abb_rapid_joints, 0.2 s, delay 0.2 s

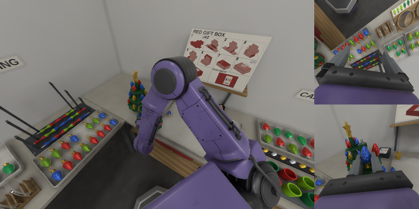R joints 131 -11 27 125 -87 -119 27, 507 -180 248, 88 -48 -2, -48 -88 1, 28. L joints 168 44 16 89 -10 -110 34, 475 401 424, 0 0 -100, 21 98 -1, 94. Torso joints 754. Base. Head -28 46. Camera 122 -37 711, 61 -33 -72, -47 -88 0
T_ROB_R: MoveAbsJ [130.6,-10.7,27.1,125.3,-86.5,-119.1,27.0], vmax, fine, tool0;
T_ROB_R: g_MoveTo 28.0;
T_ROB_L: MoveAbsJ [167.8,44.1,16.0,88.8,-9.8,-109.6,33.9], vmax, fine, tool0;
T_ROB_L: g_MoveTo 94.0;
Set_torso [754.1];
Set_base [0.0,0.0,0.0];
Set_head [-27.9,46.0];

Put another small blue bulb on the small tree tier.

T_ROB_R: MoveAbsJ [132.0,-10.1,28.0,125.8,-85.9,-118.7,25.7], vmax, fine, tool0;
T_ROB_R: g_MoveTo 23.4;
T_ROB_L: MoveAbsJ [167.7,44.1,16.0,88.7,-9.8,-109.6,33.8], vmax, fine, tool0;
Set_head [-27.9,45.8];
